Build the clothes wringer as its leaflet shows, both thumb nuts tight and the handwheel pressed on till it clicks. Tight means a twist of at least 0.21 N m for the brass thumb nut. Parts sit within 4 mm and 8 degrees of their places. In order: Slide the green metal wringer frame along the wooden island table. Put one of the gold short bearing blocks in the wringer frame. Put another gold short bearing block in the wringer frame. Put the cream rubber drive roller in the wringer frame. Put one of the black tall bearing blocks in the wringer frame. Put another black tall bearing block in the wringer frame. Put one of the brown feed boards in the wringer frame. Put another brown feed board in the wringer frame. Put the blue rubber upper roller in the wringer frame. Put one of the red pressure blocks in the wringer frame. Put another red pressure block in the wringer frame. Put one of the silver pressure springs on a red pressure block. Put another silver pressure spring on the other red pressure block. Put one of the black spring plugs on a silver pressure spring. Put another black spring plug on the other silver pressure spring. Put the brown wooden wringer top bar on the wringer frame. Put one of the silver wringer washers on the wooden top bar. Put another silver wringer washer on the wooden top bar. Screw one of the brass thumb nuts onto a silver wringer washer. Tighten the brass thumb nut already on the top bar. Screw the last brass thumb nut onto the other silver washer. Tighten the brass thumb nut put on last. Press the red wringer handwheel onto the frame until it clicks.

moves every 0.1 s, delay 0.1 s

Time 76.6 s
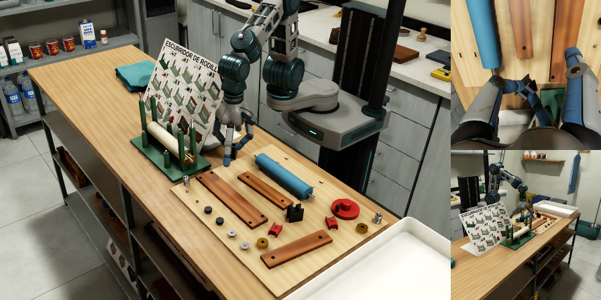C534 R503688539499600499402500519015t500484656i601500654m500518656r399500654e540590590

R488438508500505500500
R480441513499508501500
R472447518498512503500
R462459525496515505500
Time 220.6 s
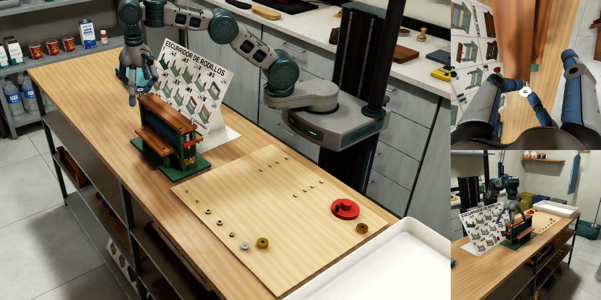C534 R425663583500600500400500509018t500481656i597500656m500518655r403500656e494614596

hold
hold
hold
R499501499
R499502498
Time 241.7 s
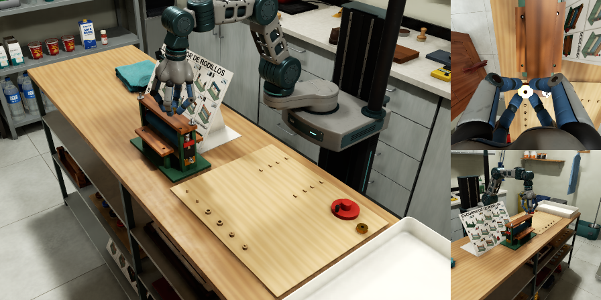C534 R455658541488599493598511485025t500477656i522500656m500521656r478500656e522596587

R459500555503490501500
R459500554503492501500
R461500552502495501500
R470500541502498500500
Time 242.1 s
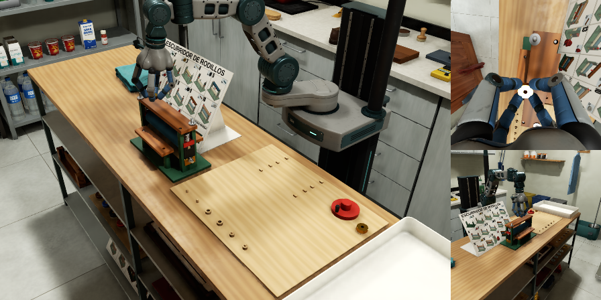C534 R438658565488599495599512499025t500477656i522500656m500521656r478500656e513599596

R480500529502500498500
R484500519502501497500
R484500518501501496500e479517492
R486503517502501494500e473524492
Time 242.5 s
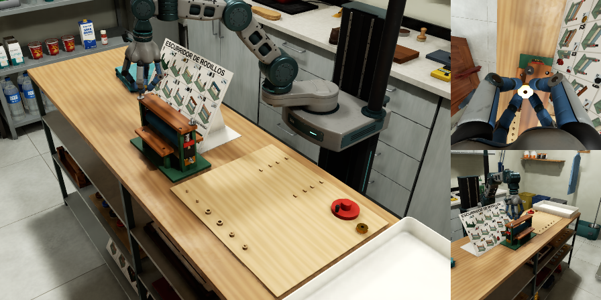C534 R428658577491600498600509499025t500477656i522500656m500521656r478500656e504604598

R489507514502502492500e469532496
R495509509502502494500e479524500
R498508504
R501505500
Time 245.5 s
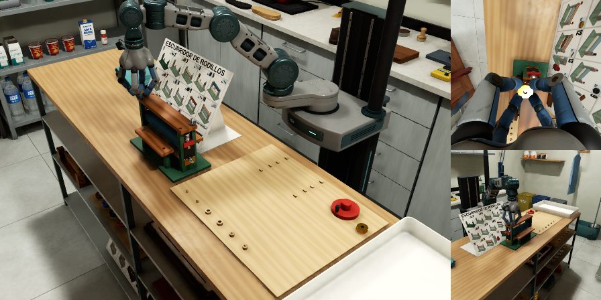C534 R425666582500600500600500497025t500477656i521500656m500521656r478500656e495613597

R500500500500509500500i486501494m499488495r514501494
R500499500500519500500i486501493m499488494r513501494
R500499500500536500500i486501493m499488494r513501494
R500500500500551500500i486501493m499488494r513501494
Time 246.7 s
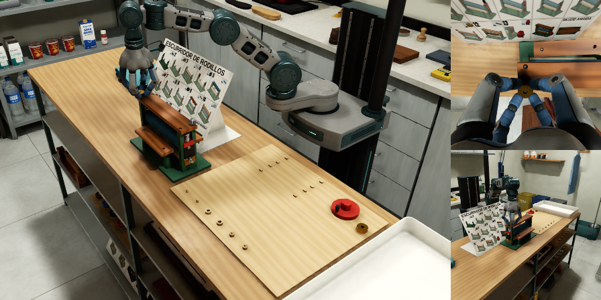C534 R425666582499600500475500403025t500477656i521500656m500521656r478500656e495614593

R501500501500558499500
R501500501500558499500i486501493m499487494r514501493
R501499501500559500500e501504496
R502500501500559500500
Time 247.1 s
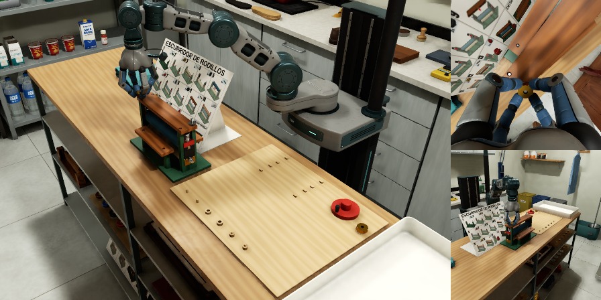C534 R425666582500600500410500456025t500477656i521500656m500521656r478500656e495616592

R502500501500558500500i486501493m499487494r514501493
R502499501500558500500i486501493m499487494r514501493
R502499500500558500500i486501493m499487493r514501493
R502500500500558500500i486501493m499487494r513501494
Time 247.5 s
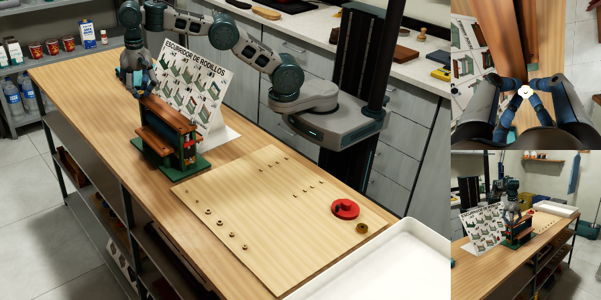C534 R425666582500600500409500541025t500478656i522500656m500521656r479500656e495617591

R502500500499559500500i486501493m499487494r513501494
R501499500499559500500i485501493m499487494r513501494e498507496
R501499500500558499500i485501493m499487494r513501494
R501500500500558499500i486501493m499487494r513501493
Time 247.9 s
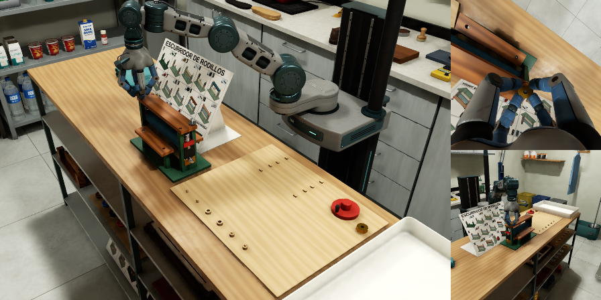C534 R425666582500600500472500596024t500477656i522500656m500521656r479500656e494619589

R501500500500558500500i486501493m499487494r514501493e500503497
R501499499500558500500i486501493m499488494r514501493
R501499499500558500500i486501493m499488494r513501494e500504498
R501500500501553500500i486501493m499488494r513501494
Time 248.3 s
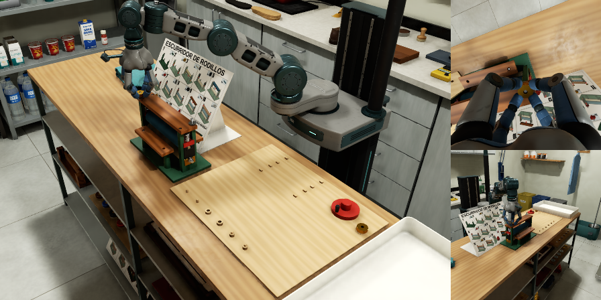C534 R425666582500600500554500584024t500477656i522500656m500521656r479500656e494621588

R501499500501533500500i486501493m499488494r514501493
R500499500i486501493m499488494r513501493
Ri486501493m499488494r513501493
Ri486501493m499488494r514501493
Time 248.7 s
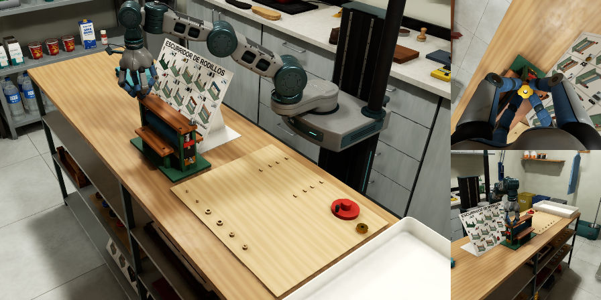C534 R425666582500600500588500547024t500477656i522500656m500521656r479500656e494622588

Rt500505498i490501496m499491496r510501496
R500500500500498500500t500501500i497500499m500497499r503500499
R500500500500495500500t500499500i501500500m500501500r499500500
R500500500500491500500t500497500i503500500m500503500r497500500
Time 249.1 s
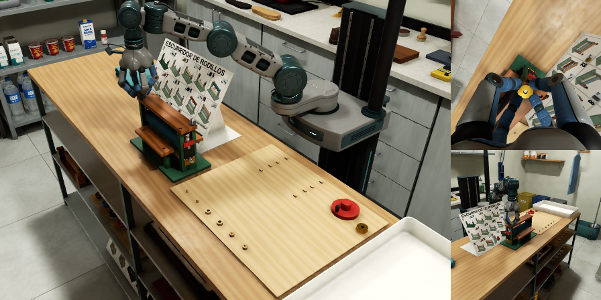C534 R425666582500600500587500549026t500477656i522500656m500521656r478500656e493622589

R500500500500486500500
R500500500500478500500r499500500
R500500500500468500500i502500500m500503500r498500500e501500499
R500500500500455500500t500499501i502500501m500504501r497500501
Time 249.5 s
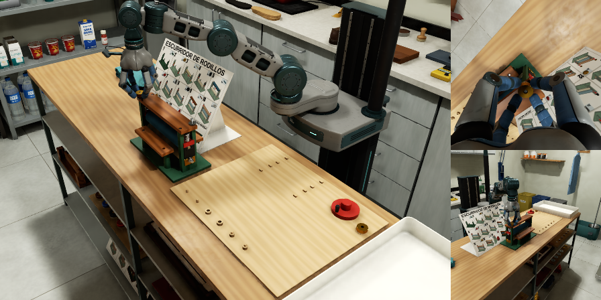C534 R425666582500600500571500570031t500474656i525500656m500524656r476500656e494621589

R500500500500445500500t500498501i503500501r497500501
R500500500500441500500e501497501
R500500500500440500500m500502501r498500501
R501500500500439500500
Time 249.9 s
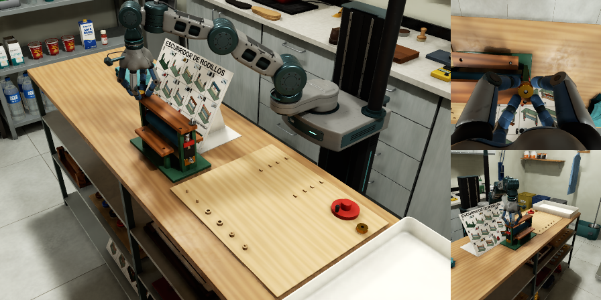C534 R425666582500600500499500600036t500472657i527500657m500527657r473500657e494620589

R501499501500439500500t500499500e501496502
R500499501500440499500
R500500499500440499500
R500500500500440500500
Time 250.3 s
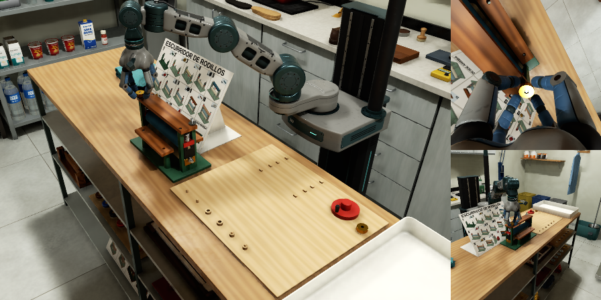C534 R425666582500600500421500561038t500471657i528500657m500528658r472500658e494619590

R500500501499439500500e501495501
R500500500500439500500
R500501499500440500500
R500500500500440500500e500497503
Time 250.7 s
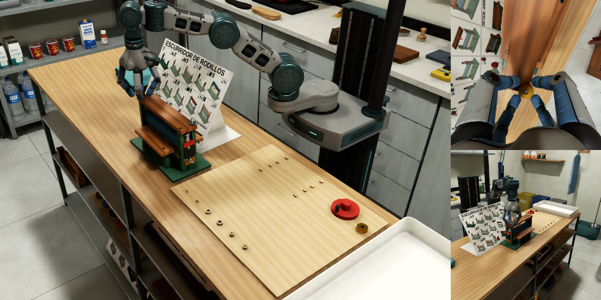C534 R425666582500600500403500476038t500471657i528500657m500528658r472500658e495616591

R500499500500439500500
R500500499500439500500
R500500500500439500500
R500500501500440500500e500498504
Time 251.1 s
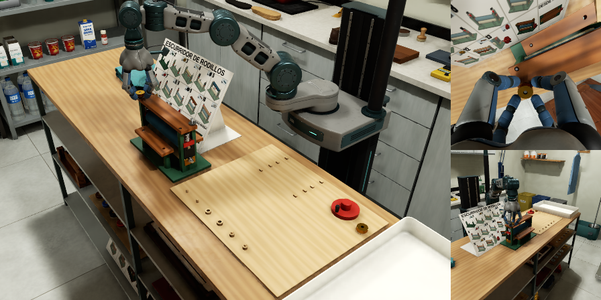C534 R425666582500600500458500409038t500471657i528500657m500528658r472500658e495614593

R501499500500440500500
R501499499500440500500
R500499501500439500500e499499505
R499500501500440500500
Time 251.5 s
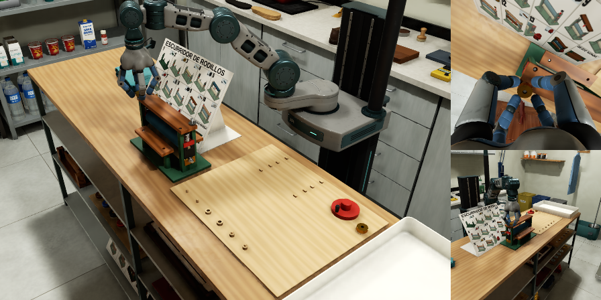C534 R425666582500600500544500410038t500471657i528500657m500528658r472500658e495613595

R500501498500440500500
R500500500500440500500
R500500502499445500500
R501500500499467500500
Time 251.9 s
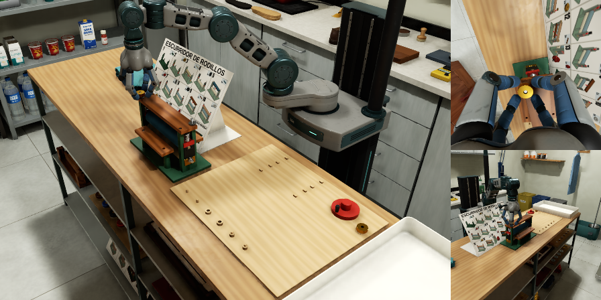C534 R425666582500600501597500478038t500471657i528500657m500528658r472500658e494614598

R501500499499489500500
hold
R499500500500500500500
hold
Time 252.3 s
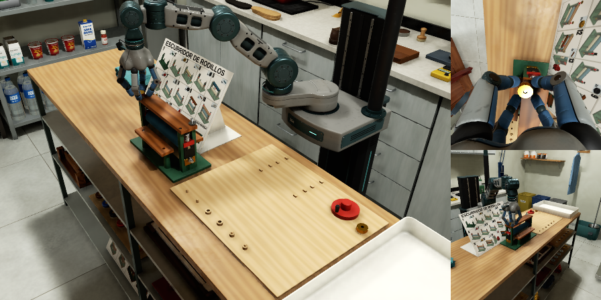C534 R425666582500600500600500497038t500471657i528500657m500528658r472500658e495613598

hold
R500500500500502500500t500504501i496500501m500495500r505500500
R500500500500505500500
R500500500500509500500t500505500i496500500m500494500r506500500
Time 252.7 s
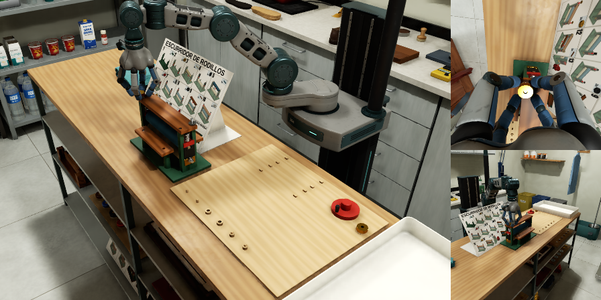C534 R425666582500600500600500495034t500473658i526500658m500526658r474500658e494613598

R500500500500513500500t500506500i494500500m500494500r506500500
R500500500500521500500t500506500i494500500m500495500r506500500
R500500500500531500500t500501500i495500500m500497500r500500499
R500500500500544500500t500505497i494500497m500493497r507500496
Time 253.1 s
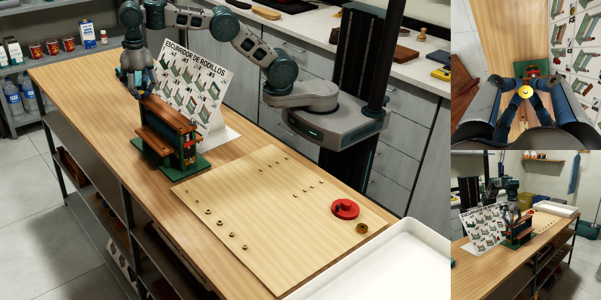C534 R425666582500600500595500470025t500478659i522500658m500522658r478500659e495613598

R500500500500554499500t500509495i488500493m500487493r514500493
R500500500500559500500t500513494i483500491m500482491r519500491
R501500500500561500500
R501499500501561500500i484500492m500483491e501502495
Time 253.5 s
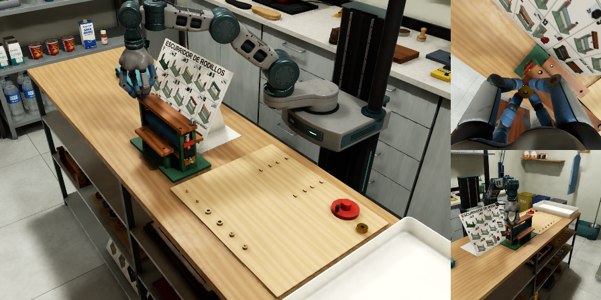C534 R425666582500600499545500411023t500479657i521500657m500520658r479500657e495613595

R501499500501560499500
R501499501500560500500t500511495
R501499501500561500500
R501499501500561500500
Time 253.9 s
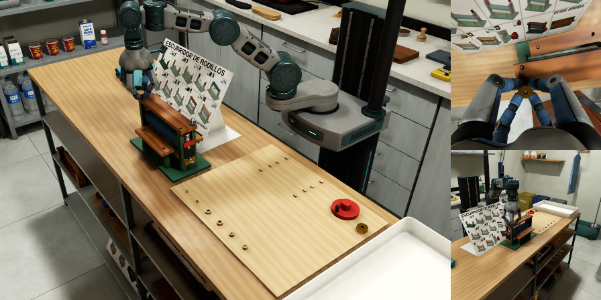C534 R425666582500600500459500409023t500479657i521500657m500520657r479500657e495614593

R501499501500560500500e499506495
R501499501500560500500
R501499500500561500500
R501499501500561500500
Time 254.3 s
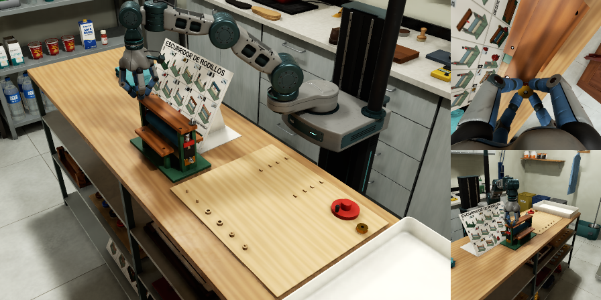C534 R425666582500600500403500476023t500479657i521500657m500520657r479500657e495616591

R501499501500560500500
R501499500499560500500
R501499500499560500500
R501499500500561500500
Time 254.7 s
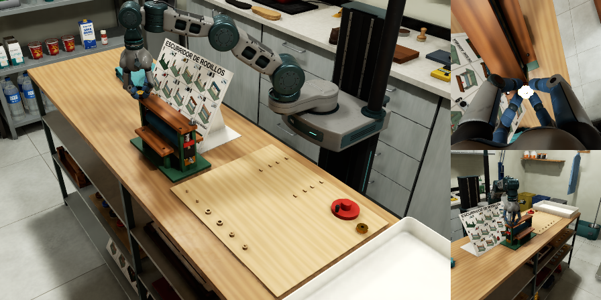C534 R425666582500600500420500560023t500479657i521500657m500520657r479500657e495618590

R501499500500561500500e499505497
R501499500500560500500
R501499500500560500500
R501499500500560500500
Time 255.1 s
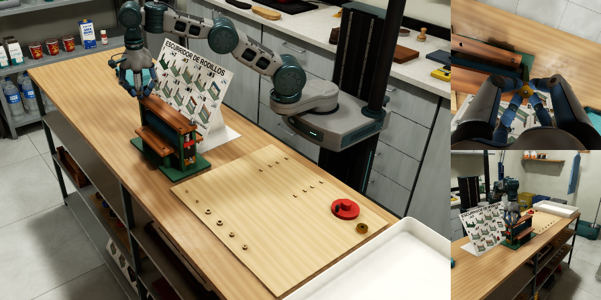C534 R425666582500600500498500600023t500479657i521500657m500520657r479500657e494620589

R501499500500561500500
R501499500500561500500
R501499500500556500500e499506498
R501499500500535500500
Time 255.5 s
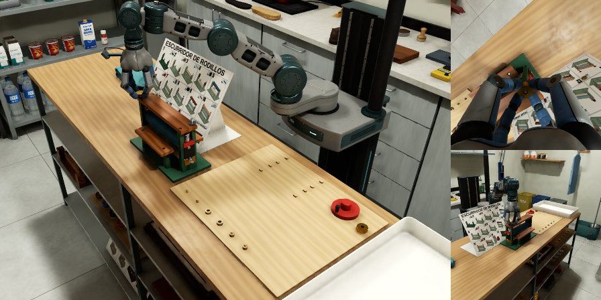C534 R425666582500600500576500565023t500479657i521500657m500520657r479500657e494621589

R501499500500513500500
hold
hold
R501499500500498500500t500508496i488500494m499487494r513500494
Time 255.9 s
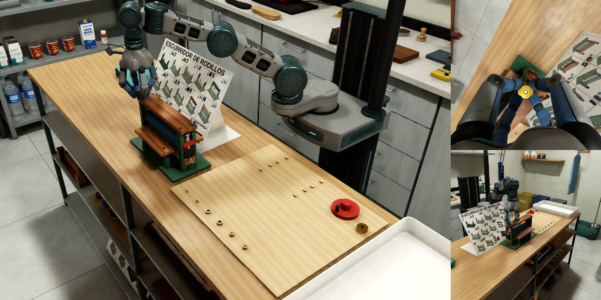C534 R425666582500600500588500547023t500479657i521500657m500520657r479500657e494622588

R501499500500496500500t500503499i496500498m500496498r504500498
R501499500500491500500t500499500i501500500m500501500r499500500
R500499500500486500500t500497500i503500500m500503500r497500500
R500500500500478500500t500495500i505500500m500505500r495500500
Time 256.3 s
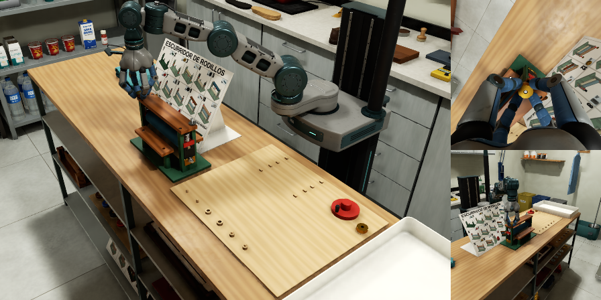C534 R425666582500600500584500555026t500477658i523500658m500522658r478500658e494622588

R500500500500469500500t500494500i506500500m500507500r494500500
R500500500500456500500t500496500m500505500
R500500500500445500500i502500500
R500500500500440500500e501497500
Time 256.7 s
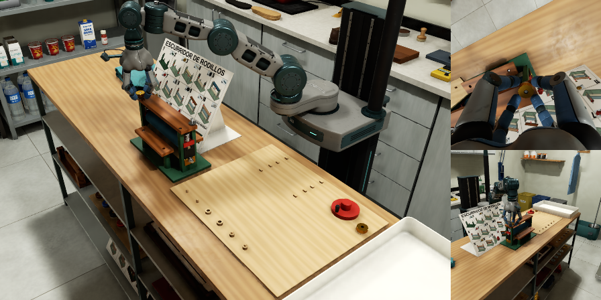C534 R425666582500600500544500590038t500471658i528500658m500528658r472500658e494621589

R500500500500440500500
R501500499500440500500
R500500501500440500500
R500499501500439500500e500498502
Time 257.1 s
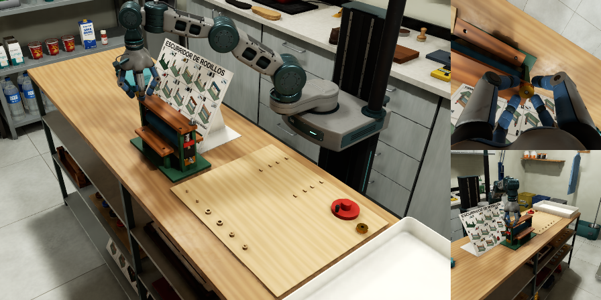C534 R425666582500600500458500591038t500471658i528500658m500528658r471500658e495619589

R500499500500439500500
R500500499500439500500
R500500500500440500500
R500500501500440500500e500497503
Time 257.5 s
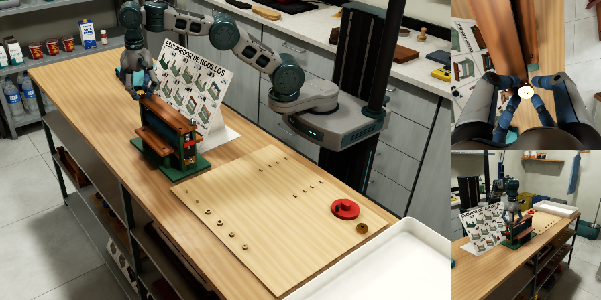C534 R425666582500600500403500523038t500471658i528500658m500528658r471500658e495617590

R500500500500439500500
R501500500500439500500
R500499500500440500500
R500500500500440500500e499498503
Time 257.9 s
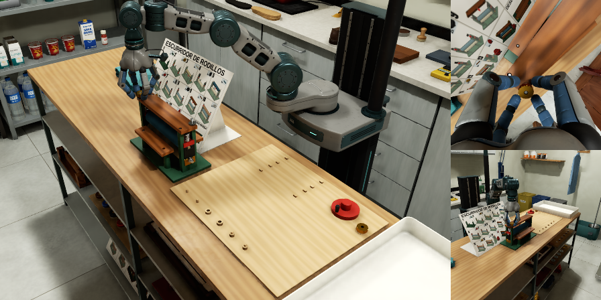C534 R425666582500600500421500438038t500471658i528500658m500528658r471500658e495615592

R500500500500439500500
R501500500500439500500
R500500501500440500500e499498505
R500500501500440500500
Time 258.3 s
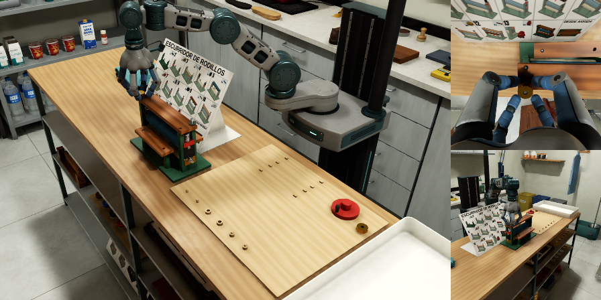C534 R425666582500600500499500400038t500471658i528500658m500528658r471500658e495614594

R500500498500440500500e499499504
R500499500500440500500
R500500501500439500500
R500500500500439500500
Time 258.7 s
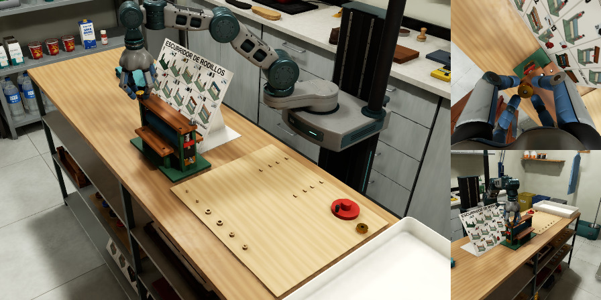C534 R425666582500600501577500437038t500471658i528500658m500528658r471500658e495613597

R500500500499444500500
R500500500499465500500
R501500500499487500500
hold
